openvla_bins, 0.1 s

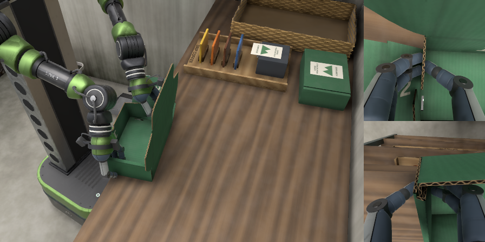R -198 146 1007, 16 71 69, 21 -71 67, 18, tips 0 -17 144, 12 18 145, -12 17 145. L -72 -27 1121, 49 68 55, -27 72 -64, 0, tips 0 5 143, 12 -9 147, -12 -8 146. Base. Camera 1687, 0 -67 -74

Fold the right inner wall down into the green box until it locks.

128 128 128 128 128 128 32 128 128 128 128 127 129 128 128 128 128 128 128 128 128 128 0 128 128 128 128 128 128 128 128 128 128 128 128
